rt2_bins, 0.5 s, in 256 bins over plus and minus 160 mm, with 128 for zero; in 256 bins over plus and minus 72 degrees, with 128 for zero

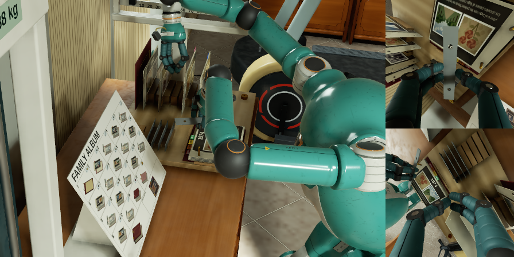R 482 -368 218, -9 29 -95, 67 -70 -27, 0, tips 0 -6 142, 12 7 144, -12 7 144. L 428 -199 134, 12 -49 -86, -7 86 -50, 20, tips 0 19 145, 12 -19 146, -12 -18 147. Base. Camera 691 1389 1104, -13 -84 -53, -99 12 5

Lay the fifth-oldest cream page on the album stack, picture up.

0 151 78 134 104 107 152 241 128 117 134 128 137 132 128 136 132 109 153 118 156 132 107 244 128 128 128 128 128 128 128 128 128 128 128 128
